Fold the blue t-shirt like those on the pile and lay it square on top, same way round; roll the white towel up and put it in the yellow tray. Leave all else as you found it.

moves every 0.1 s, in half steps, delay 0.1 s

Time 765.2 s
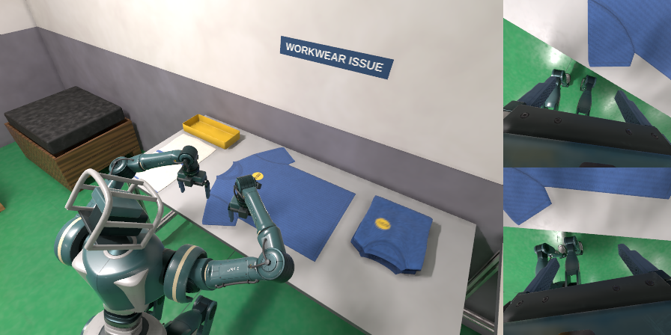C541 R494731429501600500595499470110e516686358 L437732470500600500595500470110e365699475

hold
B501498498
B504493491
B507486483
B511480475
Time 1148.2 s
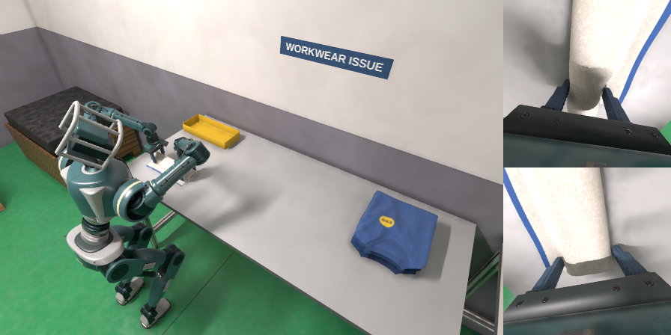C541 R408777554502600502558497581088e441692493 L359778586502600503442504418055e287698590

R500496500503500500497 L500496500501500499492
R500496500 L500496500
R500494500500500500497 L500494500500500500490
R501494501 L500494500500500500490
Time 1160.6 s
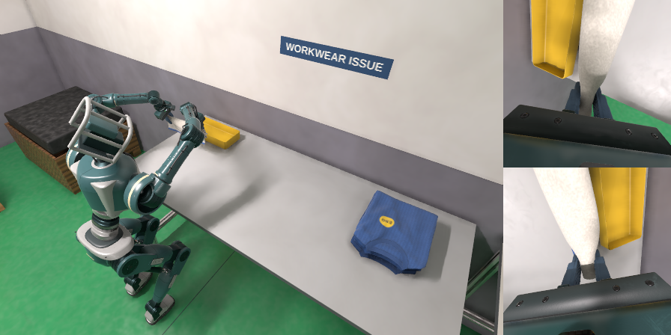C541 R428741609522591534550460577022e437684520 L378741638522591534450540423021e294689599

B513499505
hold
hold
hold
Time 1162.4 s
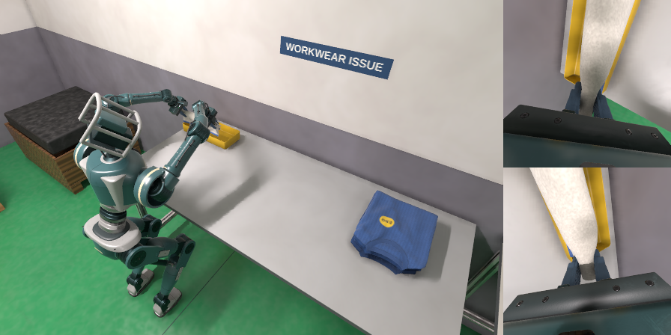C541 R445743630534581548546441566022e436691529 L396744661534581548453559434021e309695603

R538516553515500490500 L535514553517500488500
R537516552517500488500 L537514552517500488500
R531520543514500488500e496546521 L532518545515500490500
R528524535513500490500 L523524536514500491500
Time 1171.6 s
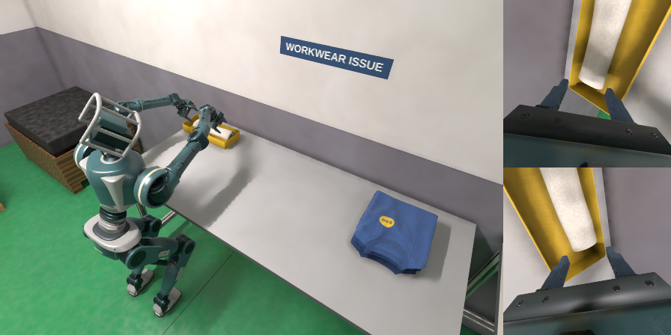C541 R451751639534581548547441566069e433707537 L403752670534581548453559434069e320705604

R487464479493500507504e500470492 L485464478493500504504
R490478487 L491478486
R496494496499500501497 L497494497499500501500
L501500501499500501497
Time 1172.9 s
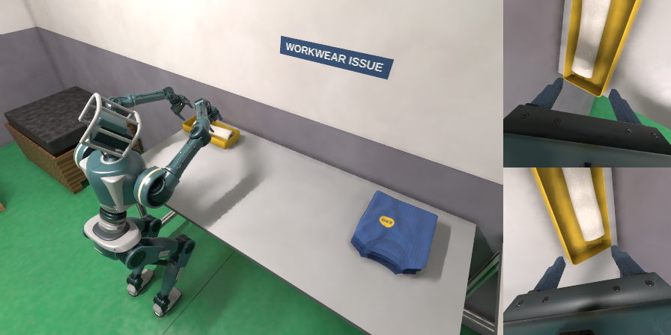C541 R444741628530586541550449570090e438697531 L395742659529586541450551430090e312697604

R471478458492500506508 L469478457493500504508e467476494
R471478458492500506500 L469478457493500504500
R469476460493500504508 L471478458493500504508
R471476458493500504500 L471478458493500504500
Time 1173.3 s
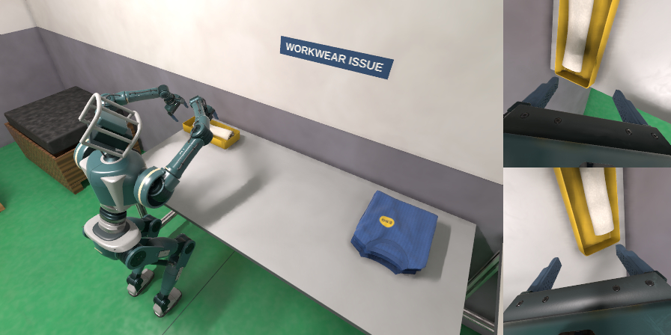C541 R437737619526589536552455573107e441691526 L388738650526589537449545427106e304692602

R472478460494500506500e507474479 L472480460492500506500
R482486475496500504500 L482486475
hold
hold
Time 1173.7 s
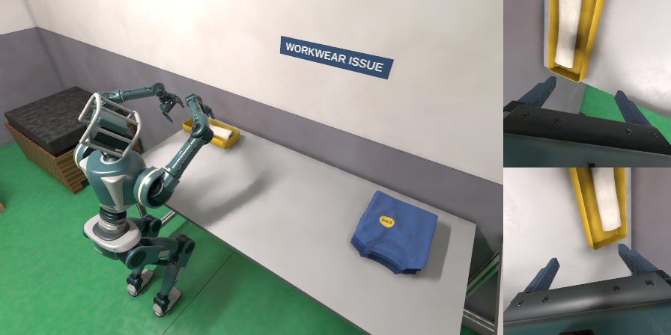C541 R433733612524591534553459574110e442686522 L383734643524591533447541426110e299689601

hold
hold
hold
hold
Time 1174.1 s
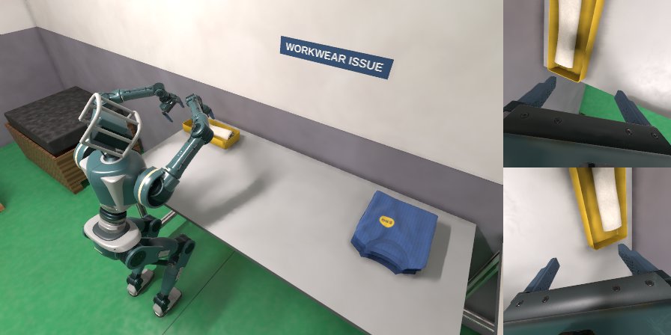C541 R433733612523591533553459575110e442686522 L384734643524591533447541425110e299689601

hold
hold
hold
hold
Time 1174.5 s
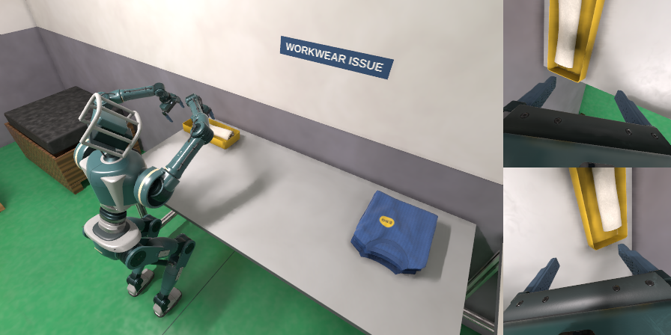C541 R433733612523591533553459575110e442686522 L384734643524591533447541425110e299689601

done
